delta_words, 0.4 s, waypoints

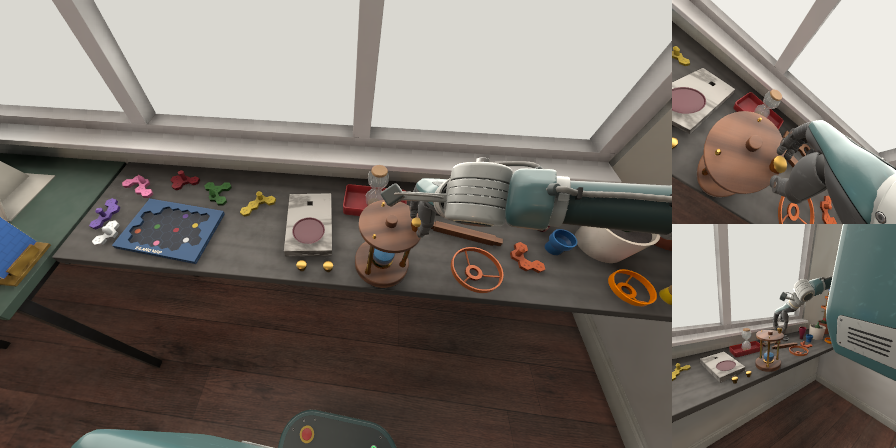R 167 461 352, 0 100 1, 5 -1 100, 30, tips 15 24 125, 23 69 125, 7 69 125, -10 40 65, -21 39 59. Base. Camera 660, 0 80 60, 100 0 0

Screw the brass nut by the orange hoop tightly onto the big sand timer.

R right 1 up 1 away 1 ccw 36 open 1t499500499i500500500m500500500r500500501l500500500 B500500500
